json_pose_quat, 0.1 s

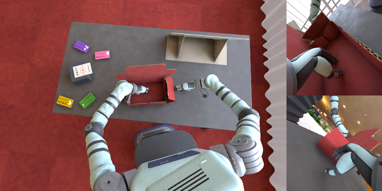R 399 -206 812, 10 53 -84, 16 83 54, 40, tips 12 13 104, 18 66 105, 3 65 105. L 449 26 796, 0 -1 -100, 3 100 -1, 28, tips 13 -20 105, 18 -59 106, 3 -61 106. Base. Camera 199 66 1886, 21 -4 -98, -27 -96 -2
{"right": {"position": [0.399, -0.206, 0.812], "rotation": [0.026, 0.092, 0.955, 0.279], "gripper": 0.040, "thumb": [0.012, 0.013, 0.104], "index": [0.018, 0.066, 0.105], "middle": [0.003, 0.065, 0.105]}, "left": {"position": [0.449, 0.026, 0.796], "rotation": [0.002, 0.016, 1.000, -0.003], "gripper": 0.028, "thumb": [0.013, -0.020, 0.105], "index": [0.018, -0.059, 0.106], "middle": [0.003, -0.061, 0.106]}, "base": [0.000, 0.000, 0.000]}

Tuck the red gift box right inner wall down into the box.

{"right": {"position": [0.405, -0.183, 0.822], "rotation": [0.032, 0.090, 0.935, 0.342], "gripper": 0.043, "thumb": [0.012, 0.011, 0.104], "index": [0.018, 0.068, 0.105], "middle": [0.003, 0.068, 0.105]}, "left": {"position": [0.449, 0.027, 0.793], "rotation": [0.001, 0.016, 1.000, -0.002], "middle": [0.003, -0.062, 0.106]}}
